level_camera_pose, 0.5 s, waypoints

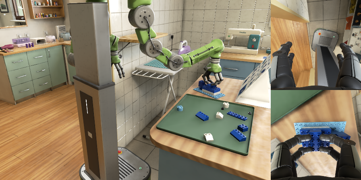R 503 483 1270, 0 100 0, -54 0 84, 19, tips 19 -18 130, 18 17 131, -18 16 130, -18 -17 131. L -163 471 1478, 0 100 0, 80 0 -59, 126, tips 18 74 147, 18 -74 147, -18 -74 147, -18 74 147. Base. Camera 549, 0 38 93, 100 1 0
R626621568500600500446500584019t500500500i500500500m500500500r500500500 L459618620500600500580500441126t500500500i500500500m500500500r500500500 B500500500

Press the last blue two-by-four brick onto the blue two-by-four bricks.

R625623567500600500446500584005t499507496i500486493m500486492r500516491 L459618620500600500580501441126
